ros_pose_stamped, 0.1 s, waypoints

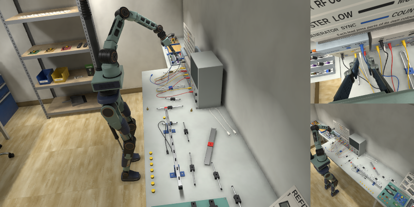R 570 388 226, 49 3 -87, 6 -100 -1, 26. Base. Camera 342 -1589 994, -1 84 -55, 99 -6 -10
pose: {position: {x: 0.5696, y: 0.3880, z: 0.2255}, orientation: {x: -0.967, y: -0.027, z: -0.255, w: 0.011}}
gripper: {position: 0.0260}
base: {forward: 0.0000, left: 0.0000, turn_left: 0.000}

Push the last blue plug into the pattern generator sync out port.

pose: {position: {x: 0.4872, y: 0.4033, z: 0.2282}, orientation: {x: -0.952, y: -0.136, z: -0.269, w: 0.047}}
base: {forward: 0.0002, left: -0.0001, turn_left: 0.000}
